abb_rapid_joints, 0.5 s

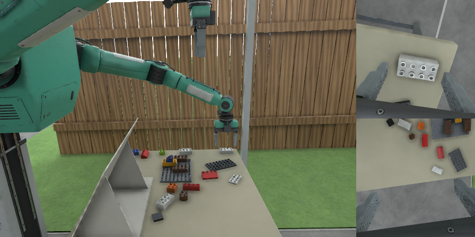R joints 113 15 -91 84 -68 97 -110, 578 7 504, 0 0 -100, 0 100 0, 110. L joints 73 33 -100 49 91 -66 -74, 738 369 48, 0 0 -100, 100 -2 0, 80. Torso joints 708. Base. Camera 512 -731 521, -1 96 -29, 100 0 -4
T_ROB_R: MoveAbsJ [113.1,14.7,-91.0,83.8,-68.4,97.1,-109.8], vmax, fine, tool0;
T_ROB_R: g_MoveTo 110.0;
T_ROB_L: MoveAbsJ [73.3,32.7,-99.5,48.9,91.5,-66.3,-74.0], vmax, fine, tool0;
T_ROB_L: g_MoveTo 79.7;
Set_torso [708.3];
Set_base [0.0,0.0,0.0];

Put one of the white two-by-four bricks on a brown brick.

T_ROB_L: MoveAbsJ [70.6,29.5,-98.7,43.4,91.4,-65.0,-76.2], vmax, fine, tool0;
Set_base [0.1,0.2,0.0];
